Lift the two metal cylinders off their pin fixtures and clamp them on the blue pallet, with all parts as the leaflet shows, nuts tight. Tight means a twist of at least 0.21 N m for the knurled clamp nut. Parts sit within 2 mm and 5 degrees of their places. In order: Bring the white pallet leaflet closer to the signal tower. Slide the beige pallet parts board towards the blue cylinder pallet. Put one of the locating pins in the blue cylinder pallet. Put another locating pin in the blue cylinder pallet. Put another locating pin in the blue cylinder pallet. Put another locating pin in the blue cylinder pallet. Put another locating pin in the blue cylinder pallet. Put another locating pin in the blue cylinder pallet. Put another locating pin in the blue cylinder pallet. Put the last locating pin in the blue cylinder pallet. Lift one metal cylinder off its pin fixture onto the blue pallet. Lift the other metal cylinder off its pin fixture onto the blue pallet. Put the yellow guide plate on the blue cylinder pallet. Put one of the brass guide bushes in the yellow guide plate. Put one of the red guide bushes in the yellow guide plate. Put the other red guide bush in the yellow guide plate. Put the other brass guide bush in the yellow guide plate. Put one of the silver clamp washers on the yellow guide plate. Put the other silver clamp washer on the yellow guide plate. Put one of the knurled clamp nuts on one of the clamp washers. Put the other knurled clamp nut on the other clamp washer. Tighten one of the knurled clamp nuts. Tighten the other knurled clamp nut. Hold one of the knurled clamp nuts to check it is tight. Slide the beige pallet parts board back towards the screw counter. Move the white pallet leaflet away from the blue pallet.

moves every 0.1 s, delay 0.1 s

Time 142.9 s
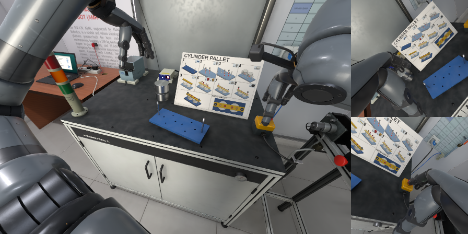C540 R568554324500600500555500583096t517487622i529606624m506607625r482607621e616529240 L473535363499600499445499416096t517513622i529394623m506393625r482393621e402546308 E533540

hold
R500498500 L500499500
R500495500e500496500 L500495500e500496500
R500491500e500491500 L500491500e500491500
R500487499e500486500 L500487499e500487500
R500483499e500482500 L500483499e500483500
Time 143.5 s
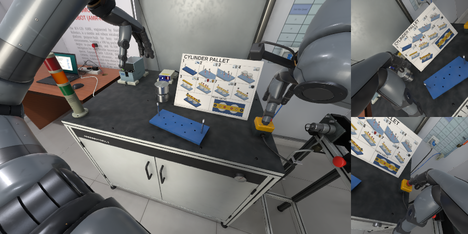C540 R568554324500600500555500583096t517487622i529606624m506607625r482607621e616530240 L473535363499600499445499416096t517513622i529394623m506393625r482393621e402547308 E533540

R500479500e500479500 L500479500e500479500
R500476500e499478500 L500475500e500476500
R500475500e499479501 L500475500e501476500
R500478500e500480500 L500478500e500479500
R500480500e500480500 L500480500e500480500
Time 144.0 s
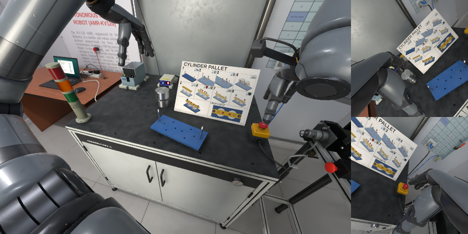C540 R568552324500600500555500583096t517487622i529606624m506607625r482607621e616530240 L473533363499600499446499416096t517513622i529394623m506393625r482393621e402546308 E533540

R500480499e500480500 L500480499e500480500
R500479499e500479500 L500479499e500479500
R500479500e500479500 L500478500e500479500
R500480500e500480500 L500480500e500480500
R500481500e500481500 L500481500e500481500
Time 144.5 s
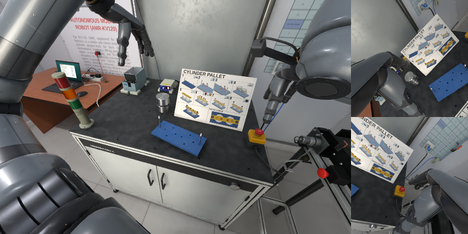C540 R568552324500600500555500583096t517487622i529606624m506607625r482607621e616530240 L473533363499600499446499416096t517513622i529394623m506393625r482393621e402546308 E533540

R500481500e500481500 L500481500e500481500
R500481500e500480500 L500480500e500481500
R500481500e500480500 L500481499e500481500
R500481499e500481500 L500481499e500481500
R500480499e500481500 L500481500e500481500
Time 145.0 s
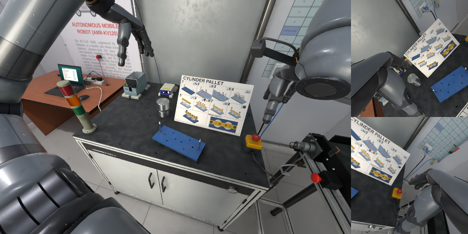C540 R568552324500600500555500583096t517487622i529606624m506607625r482607621e616530240 L473533363499600499445499416096t517513622i529394623m506393625r482393621e402546308 E533540

R500481500e500481500 L500481500e500481500
R500481500e500481500 L500481500e500481500
R500481500e500481500 L500481500e500481500
R500480500e500480500 L500480500e500480500
R500481500e500480500 L500480500e500480500
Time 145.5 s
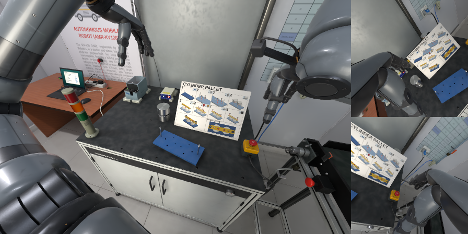C540 R568552324500600500555500583096t517487622i529606624m506607625r482607621e616530240 L473533363499600499446499416096t517513622i529394623m506393625r482393621e402546308 E533540

R500481500e500481500 L500480499e500480500
R500480500e500481500 L500480499e500481500
R500480499e500481500 L500481500e500481500
R500481499e500481500 L500481500e500481500
R500482500e500481500 L500481500e500481500
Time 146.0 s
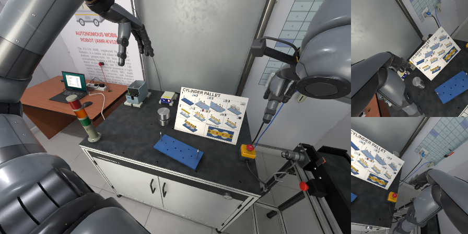C540 R568552324500600500555500583096t517487622i529606624m506607625r482607621e616528240 L473533363499600499446499416096t517513622i529394623m506393625r482393621e402545308 E533540

R500481500e500481500 L501481500e500481500
R500481500e500481500 L501482500e500482500
R500481500e500481500 L500481499e500482500
R500483500e501482500 L500483499e500483500
R500487500e501483500 L500487500e499486500
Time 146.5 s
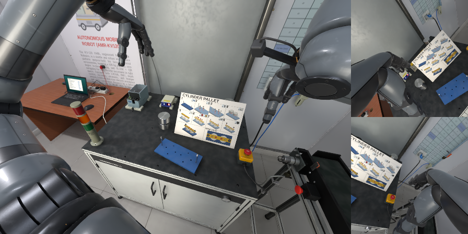C540 R568552324500600500555500583096t517487622i529606624m506607625r482607621e616528240 L473533363499600499446499416096t517513622i529394623m506393625r482393621e402545308 E533540

R500492499e501489500 L500492500e499491500
R500496500e501495499 L500496500
hold
hold
hold
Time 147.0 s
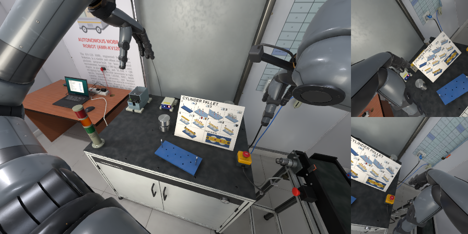C540 R568554324500600500555500583096t517487622i529606623m506607625r482607621e616529240 L473535363499600499446499416096t517513622i529394623m506393625r482393621e402547308 E533540

hold
R500499499
B498500505
B495500515
B490500528
R497499499 L496499498 B486499541
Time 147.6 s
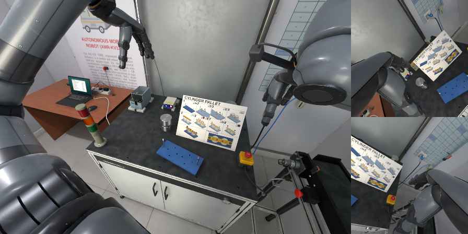C540 R567554324499600500555500583096t517487622i529606623m506607625r482607621e616529238 L473535363499600499446499416096t517513622i529394623m506393625r482393621e402546309 E533540

B482499552
R495498498 L494499498 B479499561
B476498567
R499499499 B474498573
B473498576
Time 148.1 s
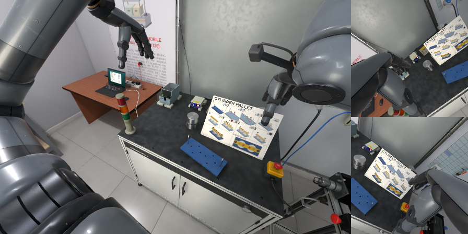C540 R567554324500600500555500583096t517487622i529606623m506607625r482607621e618529237 L472535363499600499445499416096t517513622i529394623m506393625r482393621e405547311 E533540

L500499498 B472498577
B473498577
B473498574
B475498569
B477498563
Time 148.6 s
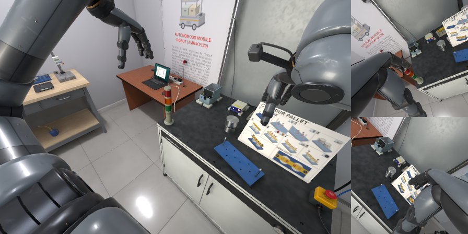C540 R567554325500600500555500583096t517487622i529606624m506607625r482607621e618529238 L472535363500600499445499416096t517513622i529394623m506393625r482393621e405547311 E533540

L503499499 B481499554
B484499544
L504500500 B488499533
R504501500 B492499522
L503500502 B497499510
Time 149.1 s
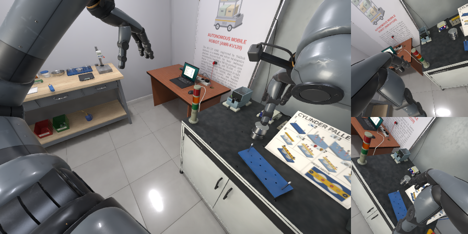C540 R567554325500600500555500583096t517487622i529606623m506607625r482607621e617529240 L473535363500600499445499416096t517513622i529394623m506393625r482393621e403547310 E533540

R503500501 L503500502 B504500506
B514500512
B525500524
L502502505 B535501535
B544502546
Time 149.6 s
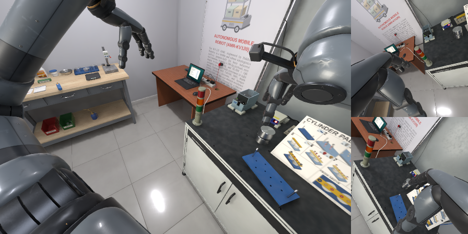C540 R568553325500600501555500583096t517487622i529606624m506607625r482607621e615529238 L473534363499600500445499416096t517513622i529394623m506393625r482393621e402547309 E533540

R499502506 B552502551
L498502504 B558503554
B561503558
B563504561
B564504560
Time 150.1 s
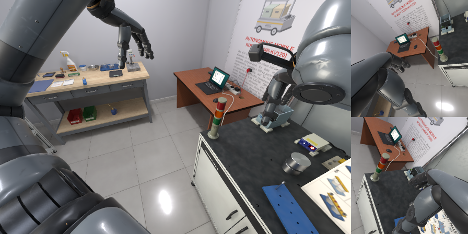C540 R567554324500600500555500583096t517487622i529606623m506607625r482607621e616529240 L472535363499600499446499416096t517513622i529394623m506393625r482393621e401547308 E533540

B563504558
B560503553
B554503549
B547503543
B538502535
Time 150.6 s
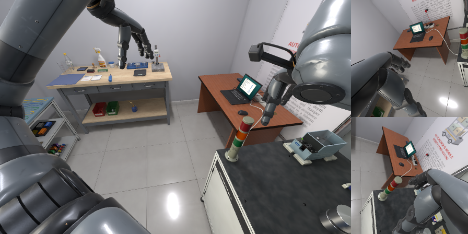C540 R567554324499600500555500583096t517487622i529606623m506607625r482607621e614529234 L472535363499600499446499416096t517513622i529394623m506393625r482393621e401547306 E533540

L498498495 B529501523
B518501513
R500498495 L500498495 B508501506
L500498496
hold
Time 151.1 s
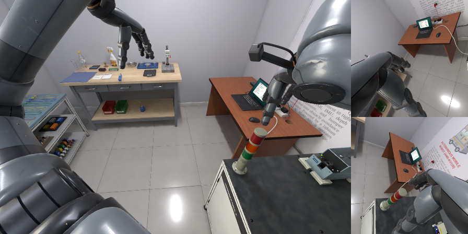C540 R567554324500600500555500583096t517487622i529606623m506607625r482607621e616529239 L473535363499600499445499416096t517513622i529394623m506393625r482393621e401547307 E533540

R499499497
hold
hold
hold
hold
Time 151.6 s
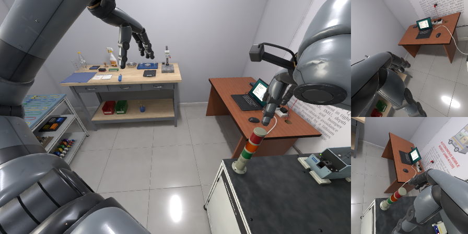C540 R568554324500600500555500583096t517487622i529606623m506607625r482607621e616529239 L473535363499600499445499416096t517513622i529394623m506393625r482393621e402546308 E533540

L500499498
hold
B500500500 E499500
E487500
E465500
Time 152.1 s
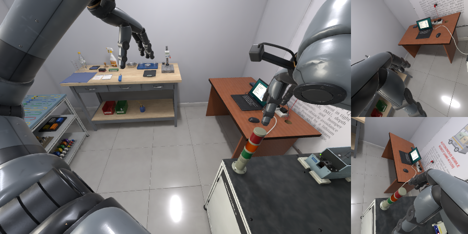C540 R567554325500600500555500583096t517487622i529606623m506607625r482607621e616529240 L472535363499600499446499416096t517513622i529394623m506393625r482393621e402546308 E533540

E435501
E405501
E378501
E357501
L500500500 E343502
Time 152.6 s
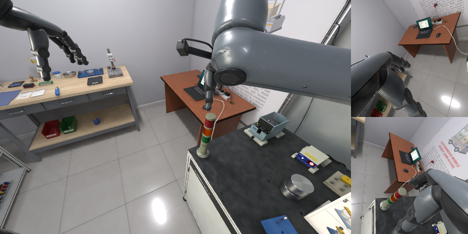C540 R522554343500600500515500599096t517487622i529606623m506607625r482607621e602529287 L420535338500600499486499401096t517513622i529394623m506393625r482393621e378546258 E508540

E335502
E336502
E345502
E362502
E384501
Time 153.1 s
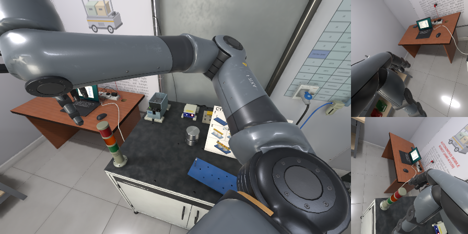C541 R430554318500600500435500576096t517487622i529606623m506607625r482607621e524529342 L367535237501600499566499425096t517513622i529394623m506393625r482393621e401546153 E458541

E413501
E445500
hold
hold
hold
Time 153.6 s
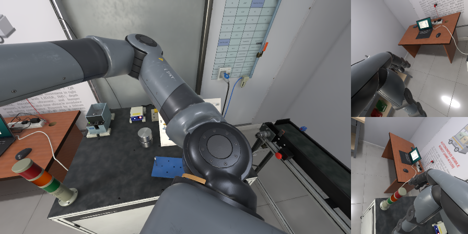C541 R402554284500600500411500546096t517487622i529606623m506607625r482607621e481529342 L375534185501600499589499455096t517513622i529394623m506393625r482393621e437546121 E437541

hold
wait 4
Rr501487501
Rr503461495
Rr505439469
Rr504448452
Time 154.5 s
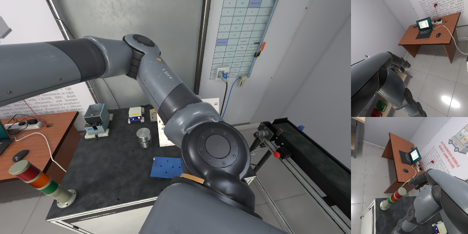C541 R402554283500600500411500545096t517487622i529606623m506607625r484580620e480529341 L375534184501600499590499456096t517513622i529394623m506393625r482393621e438546120 E436541

Rr501474453
Rr500494473
Rr500500491
Rt500501500i500499500m500499500r500500497
R503498506500501500500t500506502i499494501m500493500
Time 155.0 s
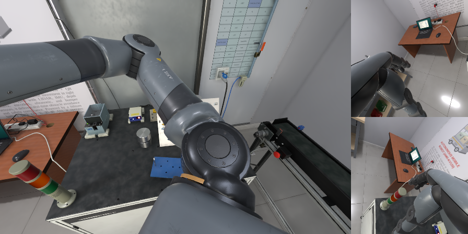C541 R402554283500600500411500545096t517487622i529606624m506607625r487540568e480529341 L375534184501600499590499456096t517513622i529394623m506393625r482393621e438546120 E436541

R508497515500502499500t500512502i499489501m500488500
R515500527499504499500t500514502i499486501m500488500
R521506538499506499500t500511500i499488500m500488500
R524511545499508498500t500509499i499488500m500488500
R525514547499508498500t500508499i499489500m500488500
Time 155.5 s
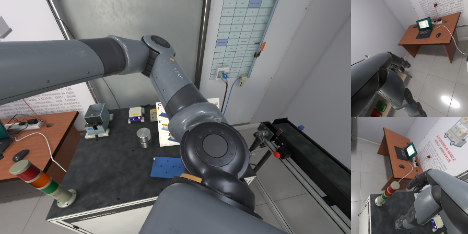C541 R409555296501600499414501551071t517503624i527589625m506591625r487540567e490530347 L375535184501600500590499456096t517513622i529394623m506393625r482393621e438546121 E436541

R525515546499508498500t500505500i500495500m500495500e547503514
R525515545499508498500t500505500i500496500m500495500
R525515545499508498500t500505500
R525516546499507498500
R525515546499507498500t500503500i500498500m500498500
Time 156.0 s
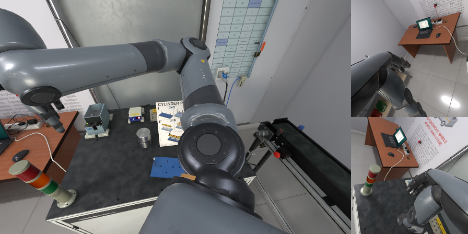C541 R423563321504600496423505563053t517511623i527580625m506581625r487540567e515533354 L375535184501600500590499456096t517513622i529394623m506393625r482393621e438546120 E436541

R526516547499508498500t499500500i500500499m500499500
R525516547499508498500t500501500i500501500
R525516546499508498500i500501500
R525515545499508498500
R526515545499508498500
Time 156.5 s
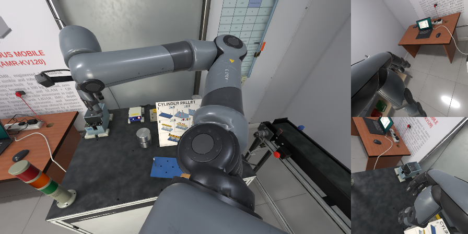C541 R435571343506600493432509573051t517513623i527580625m506580625r487540567e538531350 L375534184501600499590499456096t517513622i529394623m506393625r482393621e438546120 E436541

R527515545499508499500
R529516544499508499500
R532516542499508499500
R534516541499508498500
R536515538499508499500e518495486
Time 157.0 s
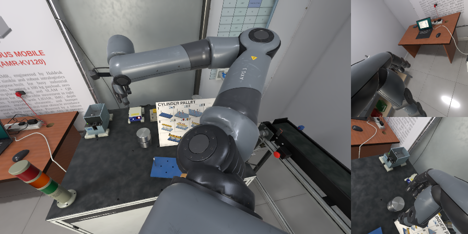C541 R452580369507599489445513582050t517513623i527580625m506580625r487540567e553526342 L375534184501600499590499456096t517513622i529394623m506393625r482393621e438546120 E436541

R537515537498508499500
R538515536498507499500
R540517535499507499500
R540516534499508499500
R540515534499508499500
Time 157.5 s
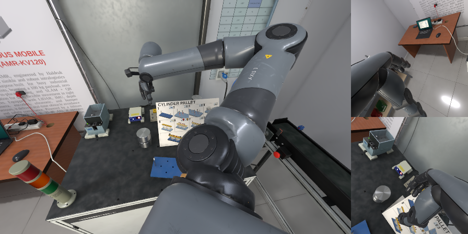C541 R473589388507599485457517589050t517513623i527580625m506580625r487540567e561523335 L375535184501600499590499456096t517513622i529394623m506393625r482393621e438546120 E436541

R540515534498508499500
R540516534498508499500
R540516534499508499500
R540515535499508499500
R540515534499508499500
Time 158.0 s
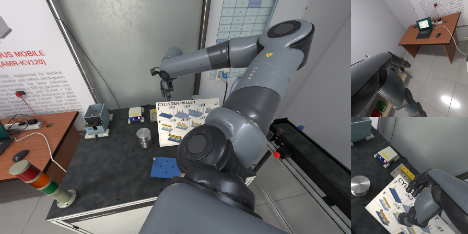C541 R495597407505598480471520593050t517513623i527580625m506580625r487540567e563521332 L375535184501600499590499456096t517513622i529394623m506393625r482393621e438546120 E436541

R540516534499508499500
R539517533498507499500
R538517533498507499500
R533517529499507499500
R526516522500505499500
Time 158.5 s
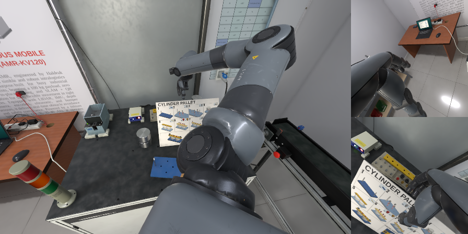C541 R516606424504597476484525596050t517513623i527580625m506580625r487540567e560524336 L375535184501600500590499456096t517513622i529394623m506393625r482393621e438546120 E436541

R517514514500503500500
R509512507
R503508502
hold
hold
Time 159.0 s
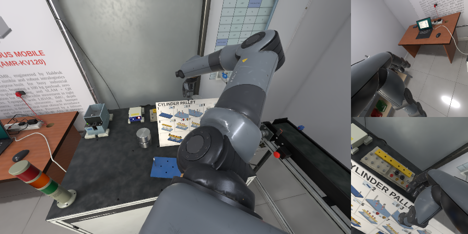C541 R522612430503597475488525596050t517513623i527580625m506580625r487540567e556527340 L375535184501600499590499456096t517513622i529394623m506393625r482393621e438546120 E436541

hold
R505500504500501499500
R510501508500502499500
R511501509
R509500508
hold
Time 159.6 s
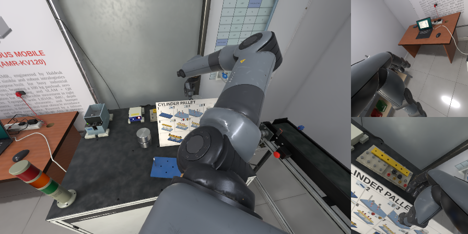C541 R525612432503597475490525596050t517513623i527580625m506580625r487540567e556528341 L375535184501600499590499456096t517513622i529394623m506393625r482393621e438546120 E436541

R502500501
hold
hold
R498507500
R496516500
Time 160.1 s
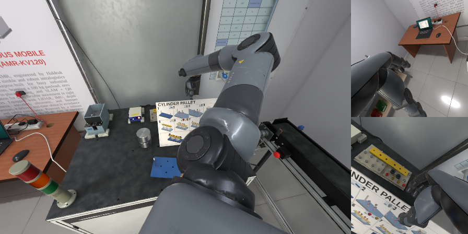C541 R527612433503597475490525596050t517513623i527580625m506580625r487540567e555529342 L375535184501600499590499456096t517513622i529394623m506393625r482393621e438546120 E436541

R495524499
R496527497501499500500
R498525496
R500519496
R501513496
